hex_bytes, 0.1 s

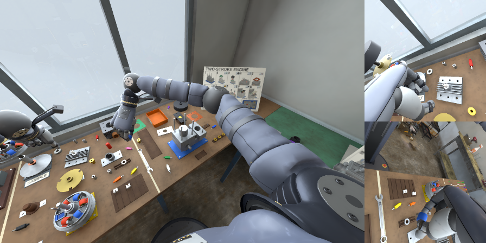R -227 414 326, -21 98 4, -18 1 -98, 3, tips 15 35 124, 16 61 125, 7 45 63, -10 43 56, -22 42 51. L -526 421 287, 0 100 0, 83 0 -55, 10, tips 15 -29 124, 16 -64 125, 6 -43 74, -10 -40 66, -21 -39 59. Base. Head -24 45. Camera 1394, 0 71 71, 100 0 0

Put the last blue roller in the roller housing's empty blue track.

7688BA7E57D6801738FEF800800800800800800800800800800800800800800800800800800800800800E73800800800800800800800800800800800800800800800800800800800800
